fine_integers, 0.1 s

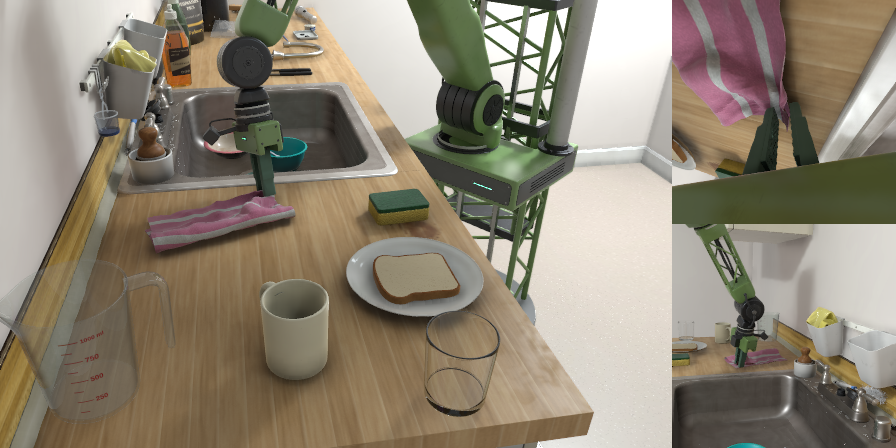R 745 12 918, 6 25 -97, -23 -94 -26, 16. Camera 1355 790 1432, -62 -60 -51, -70 71 0
74487,1205,91766,-28587,3447,-482,1642

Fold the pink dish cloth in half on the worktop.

74297,524,91594,-29658,3591,-217,1642
